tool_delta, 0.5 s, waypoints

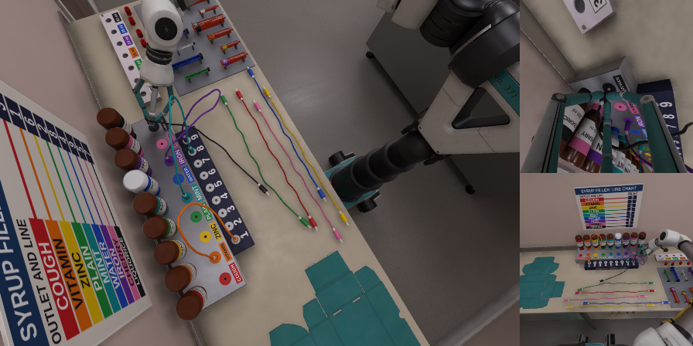R -284 695 349, -33 84 -42, 87 10 -47, 8, tips 0 -12 198, 5 3 197, -11 8 199. Base. Camera 784, 6 96 26, 100 -7 0

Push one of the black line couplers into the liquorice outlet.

R503501505500500500501t500518493i480489491m524484489 B500500500
